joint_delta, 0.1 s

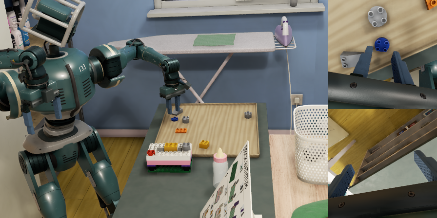R joints -32 139 50 94 130 -93 18, 433 -250 325, 1 0 -100, -35 94 -1, 110. L joints 97 130 -103 137 -98 89 9, 167 458 55, -1 -1 -100, 2 -100 1, 35. Torso joints 370. Base. Camera 1776 -779 945, -74 54 -40, 62 78 -7

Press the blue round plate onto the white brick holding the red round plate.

R501499500501500500500500 L490492447492456449541500
